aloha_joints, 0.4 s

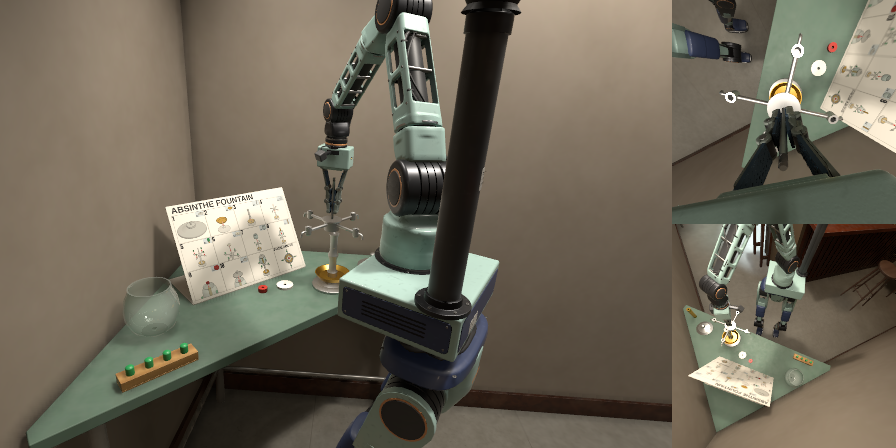R joints 45 23 11 111 -6 46 -138, 394 -265 285, 1 0 -100, 96 30 1, 7. Torso joints 411. Base. Camera -226 706 658, 50 -80 -35, -84 -54 5
[0.791, 0.409, 0.193, 1.936, -0.104, 0.800, -2.413, 0.05, 0.411, 0.000, 0.000, 0.000]

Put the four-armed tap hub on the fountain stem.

[0.798, 0.423, 0.188, 1.910, -0.104, 0.811, -2.417, 0.00, 0.411, 0.000, 0.000, 0.000]
